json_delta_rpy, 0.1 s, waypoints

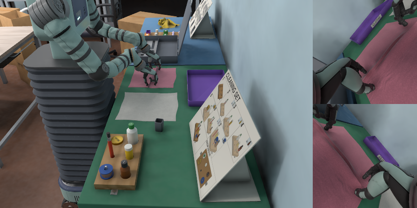R 365 93 12, -1 0 -100, 100 7 -1, 19, tips 13 17 104, 13 61 105, 5 37 61. L 370 289 13, -1 0 -100, -99 13 1, 21, tips 13 -19 105, 13 -67 106, 5 -37 63. Base. Camera 521 -1268 763, -8 84 -54, 100 7 -4

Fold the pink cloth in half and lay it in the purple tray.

{"right": {"position": {"x": 1.4, "y": -0.2, "z": -2.8}, "rotation": {"roll": -0.1, "pitch": 0.0, "yaw": 0.0}, "grip": 0.00, "thumb": {"thumb_x": 2.8, "thumb_y": 27.4, "thumb_z": -8.7}, "index": {"index_x": 3.1, "index_y": -27.3, "index_z": -8.6}, "middle": {"middle_x": 0.0, "middle_y": 0.0, "middle_z": -4.0}}, "left": {"position": {"x": 1.5, "y": 0.5, "z": -2.1}, "rotation": {"roll": 0.0, "pitch": -0.3, "yaw": -0.5}, "grip": 0.00, "thumb": {"thumb_x": 2.4, "thumb_y": -26.1, "thumb_z": -9.9}, "index": {"index_x": 4.3, "index_y": 34.6, "index_z": -11.3}, "middle": {"middle_x": 0.0, "middle_y": 0.0, "middle_z": -3.9}}, "base": {"forward": 0.1, "left": 0.0, "turn_left": 0.0}}
